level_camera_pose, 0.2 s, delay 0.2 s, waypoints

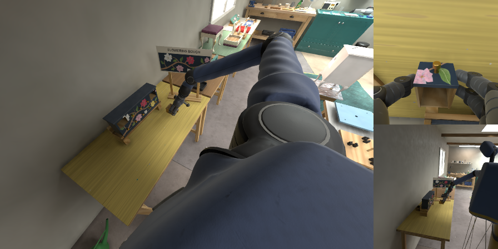R -103 768 738, -35 92 19, -48 0 -88, 65, tips 0 -44 176, 15 43 178, -15 43 178. Base. Camera 859, 0 80 60, 100 0 0
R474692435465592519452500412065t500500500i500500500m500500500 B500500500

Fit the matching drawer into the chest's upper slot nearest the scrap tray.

R474690435465592519452500412050t500514498i500488499m500488498
